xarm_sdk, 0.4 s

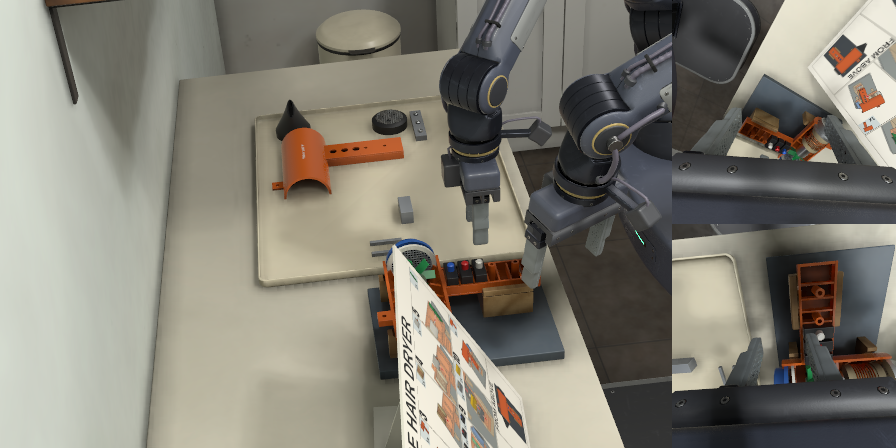R 411 59 883, 0 0 -100, 0 100 0, 46. L 344 278 977, 9 -18 -98, 88 47 0, 90. Base. Camera 617 1322 1810, -1 -81 -58, -99 7 -9
right.set_servo_cartesian([411.3, 58.7, 882.5, -180.0, -0.2, -179.9])
right.set_gripper_position(354)
left.set_servo_cartesian([344.1, 277.7, 977.1, -179.8, 11.9, 118.3])
left.set_gripper_position(692)
base.move(0.0, 0.0, 0.0)

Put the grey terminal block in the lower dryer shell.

right.set_servo_cartesian([401.7, -35.2, 866.9, -179.8, -0.3, -180.0])
right.set_gripper_position(365)
left.set_servo_cartesian([344.2, 277.7, 977.1, -179.8, 11.8, 118.3])
